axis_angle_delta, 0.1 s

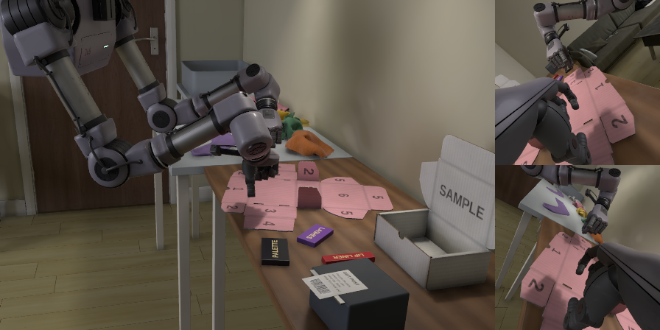R 498 -129 59, 2 19 -98, 10 98 19, 25, tips 16 19 108, 23 73 109, 5 44 75, -11 40 66, -27 37 60. L 500 130 59, 3 -19 -98, -10 98 -19, 25, tips 15 -19 108, 23 -74 109, 5 -44 75, -11 -40 67, -27 -37 59. Base. Camera 573 -1267 508, -8 94 -32, 100 9 3

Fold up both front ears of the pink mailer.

right position: -3.6 -0.4 -2.1; rotation: -0.88 0.24 0.41 3.7; gripper: 2.5; thumb: 0.0 0.0 0.0; index: 0.0 0.0 0.0; middle: 0.0 0.0 0.0; ring: 0.0 0.0 0.1; little: 0.0 0.0 0.0
left position: -3.6 0.5 -2.1; rotation: 0.82 0.29 -0.49 4.1; thumb: 0.0 0.0 0.0; index: 0.0 0.1 0.0; middle: 0.0 0.0 0.0; ring: 0.0 0.0 0.0; little: 0.0 0.0 0.1
base: 0.0 0.0 0.0
